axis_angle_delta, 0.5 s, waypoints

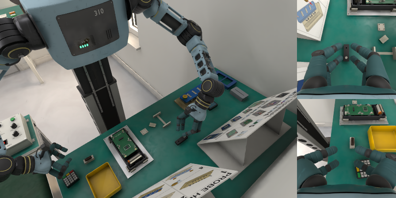R 253 -290 65, 1 77 -64, 100 -2 0, 34, tips 19 -25 110, 19 25 110, -19 25 109, -19 -25 109. L 455 158 75, 0 -60 -80, -100 1 -1, 18, tips 19 17 131, 19 -18 131, -19 -17 131, -19 17 131. Base. Camera 726 -189 741, -57 37 -73, 60 80 -6

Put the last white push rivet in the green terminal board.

right position: 0.0 0.0 0.0; gripper: 3.4; thumb: 0.0 0.0 0.1; index: 0.0 0.1 -0.1; middle: 0.0 0.0 0.0; ring: 0.0 0.0 0.0
left position: 0.0 -0.2 -4.0; rotation: 0.41 0.13 -0.90 0.6; gripper: 1.8; thumb: 0.0 0.0 0.0; index: 0.0 0.0 0.0; middle: 0.0 0.0 0.0; ring: 0.0 0.0 0.0
base: 0.0 0.0 0.0
